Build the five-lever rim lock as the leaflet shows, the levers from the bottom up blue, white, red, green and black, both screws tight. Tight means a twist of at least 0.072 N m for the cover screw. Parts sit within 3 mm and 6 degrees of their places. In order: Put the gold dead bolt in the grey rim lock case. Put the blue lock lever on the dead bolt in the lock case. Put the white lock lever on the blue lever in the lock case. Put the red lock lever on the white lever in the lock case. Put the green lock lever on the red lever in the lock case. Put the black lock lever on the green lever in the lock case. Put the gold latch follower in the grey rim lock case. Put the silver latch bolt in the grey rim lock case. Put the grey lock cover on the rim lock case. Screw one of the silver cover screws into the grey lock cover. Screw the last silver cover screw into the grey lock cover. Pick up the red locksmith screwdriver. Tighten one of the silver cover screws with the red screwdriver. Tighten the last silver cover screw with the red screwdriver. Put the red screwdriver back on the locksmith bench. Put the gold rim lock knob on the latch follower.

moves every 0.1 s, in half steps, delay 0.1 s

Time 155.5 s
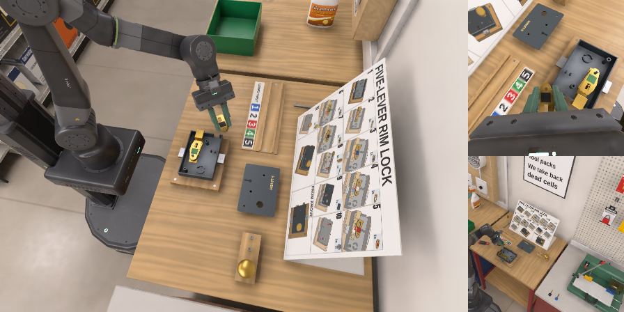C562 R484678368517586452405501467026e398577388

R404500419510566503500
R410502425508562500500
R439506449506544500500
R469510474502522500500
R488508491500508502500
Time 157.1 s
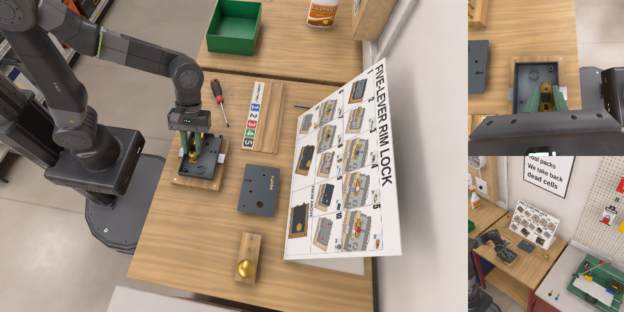C562 R465680353494589455401500512026e393576383

R500504500500498498500
R500508500
R498508500
R498508500
R498508500
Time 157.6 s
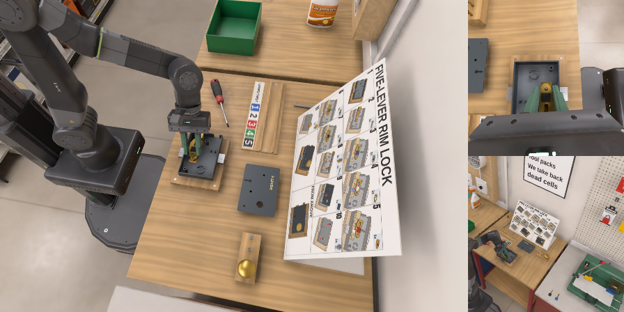C562 R465681353496589455401501511026e393576383

R500510500
hold
hold
hold
R498500500500500500514
R498500500500500500503
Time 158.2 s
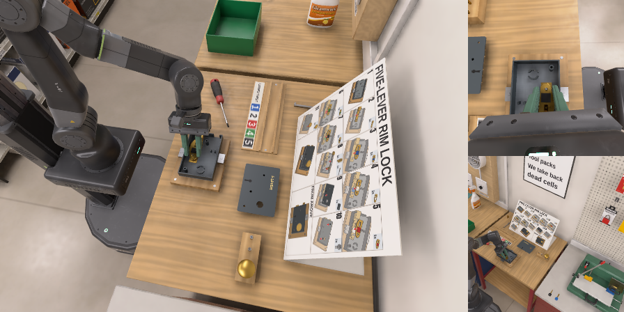C562 R465683352496589455401501511026e394576383

hold
hold
hold
hold
hold
R502482502
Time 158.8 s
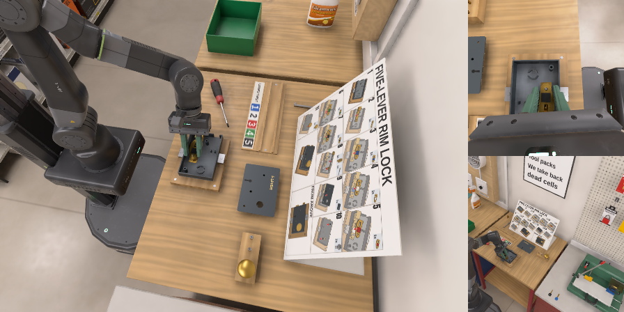C562 R465683352496589455401500511029e394576383

R508466506500496500507
R533470522498486500500
R562482537494476500500
R581492551494470502500
R587498555494468500500
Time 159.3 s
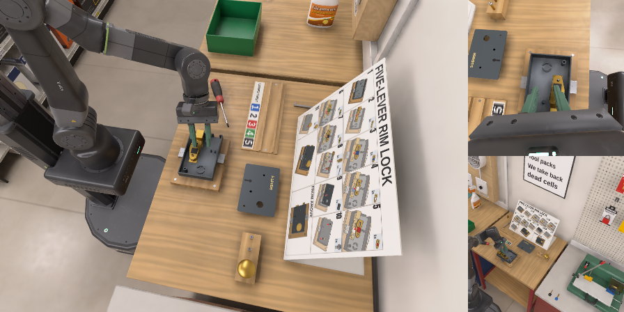C562 R475677358501588453400500498036e395577384

R591500555494466498500
R593498555492464498500
R595498555494464498500
R597498553494466498500
R599498554494466496500
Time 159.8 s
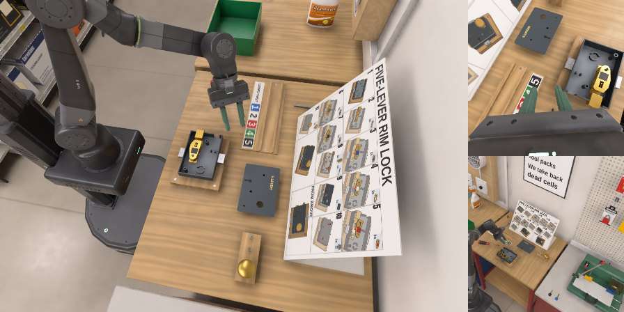C562 R500677374517585450406500467036e410582392

R601498554494466496500
R603498552494466496500
R607498552494464496500
R611498552496464494500
R613498550496466494500
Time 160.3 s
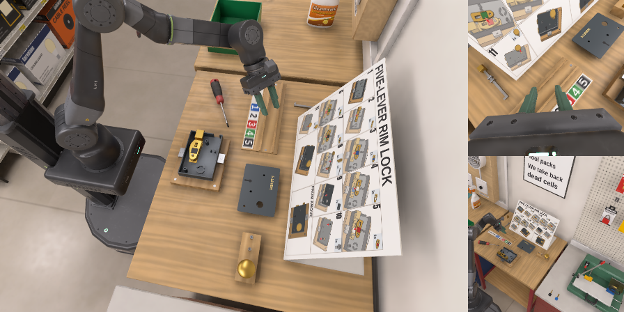C562 R529677389535582454421499439036e425591399

R615496550496466494500
R619496551496464494500
R621496549496464492500
R624498547496466492500
R623496549496466492500
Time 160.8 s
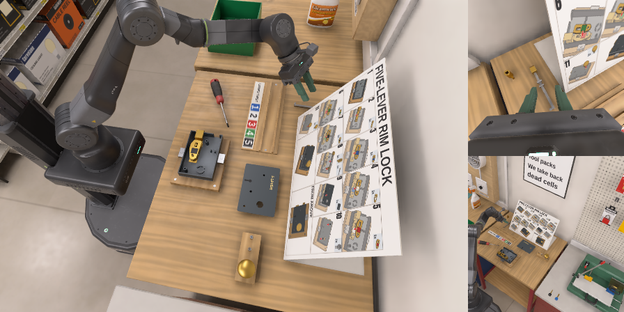C562 R561677403552578465444500417036e442606406

R622498547498466492500
R604504538498470492500
R579514526498478494500
R541516514500488496500
R512516503
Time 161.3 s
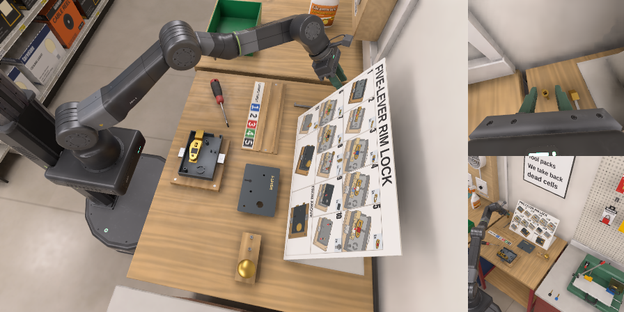C562 R588679414563575477466499406036e460632411

R498506498500498498500
R498502498
hold
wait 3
R496498498
R496496496
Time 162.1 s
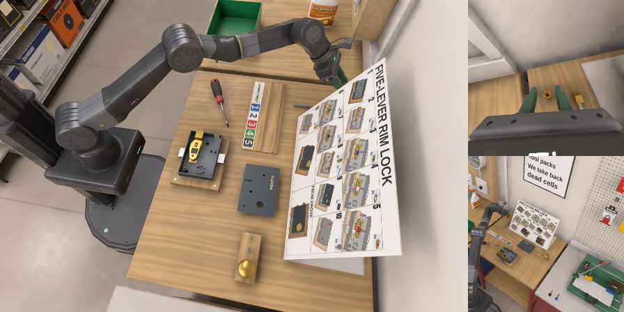C562 R589681414563574478467500405036e461635411

hold
R496498498
hold
hold
R496506500
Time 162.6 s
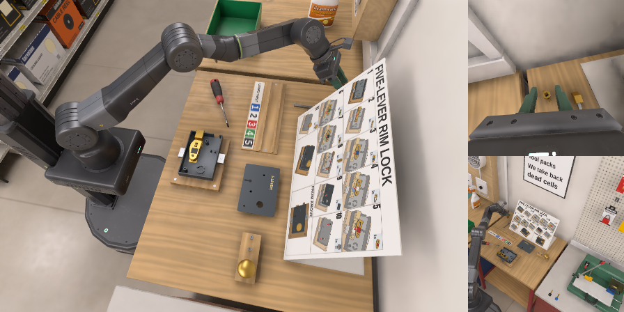C562 R588681414563574478467500405036e461634411

R496514500
R498520498
R498522498
R496522498
R498516500
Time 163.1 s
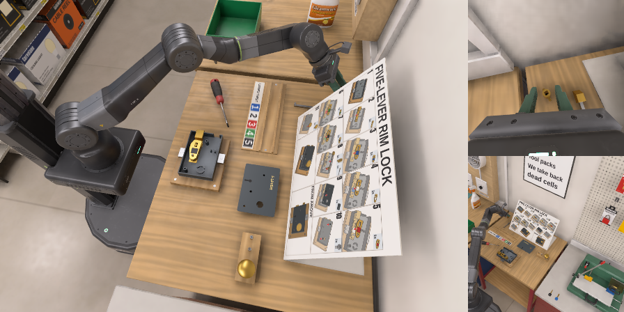C562 R588686414563574478467500405036e461634411

R498508498
R498504498
R496500498
R496498500502502500464
hold
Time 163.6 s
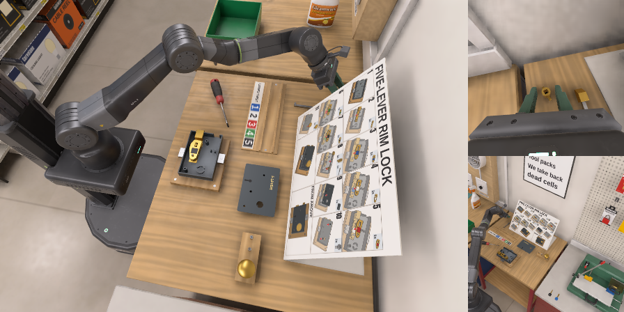C562 R588689414563574478467500405036e461635411

R498498498500500500500
hold
hold
hold
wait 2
R498454498
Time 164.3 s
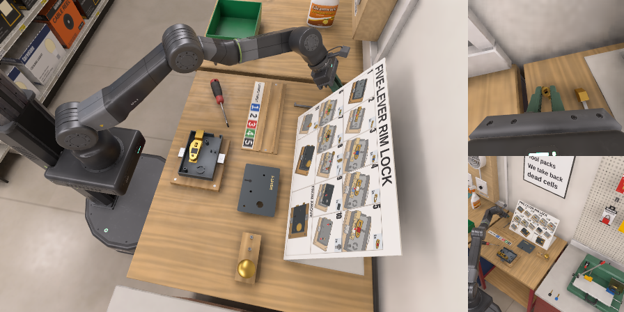C562 R588688414563574478467500406016e461635411

R496416498
R492424498
R484466493
R457486482500504500500
R428488470500506498500
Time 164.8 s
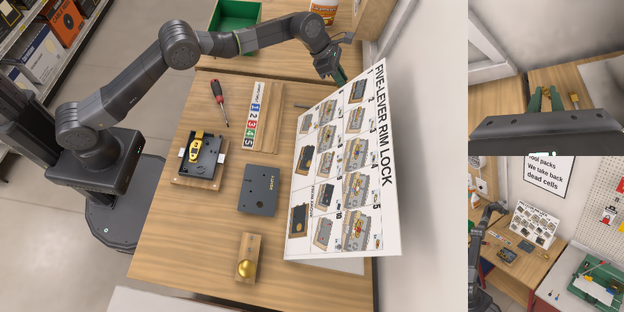C562 R586676413563574478467500406016e459631410

R404490461500506498500
R390496454500508502500
R383500449500508502500
R381500445500508502500
R381500443500510502500
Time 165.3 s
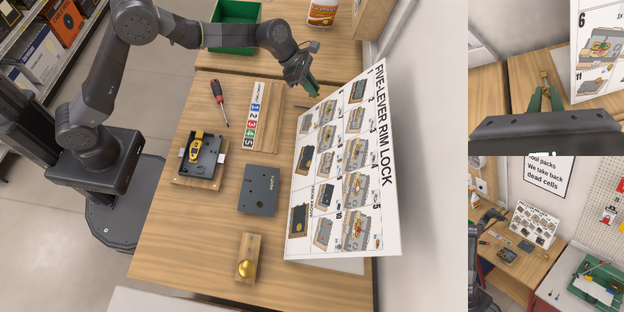C562 R556675400562574473460500408016e435599401

R383500443500510502500
R385500440500510500500
R387500436500510500500
R387500434500508502500
R390500432500508502500
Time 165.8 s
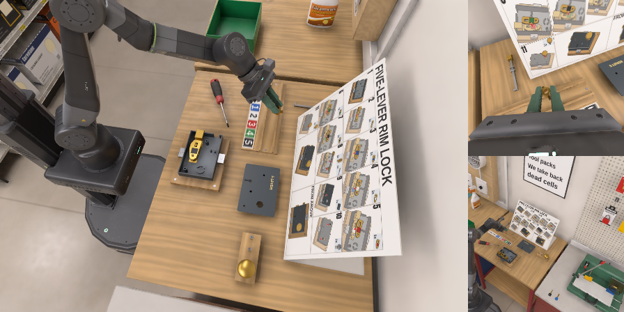C562 R528675385560574469453501412016e418586393

R394500428500510502500
R396500426500510500500
R396500424500510500500
R398500422500508500500
R400500420500508502500
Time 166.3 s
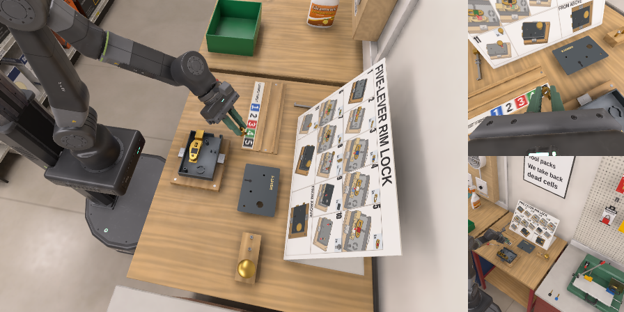C562 R500675365557574464446501416016e397577384

R400500418500510502500
R402500420500510500500
R408502421498510500500
R427506436
R462512466500504502500
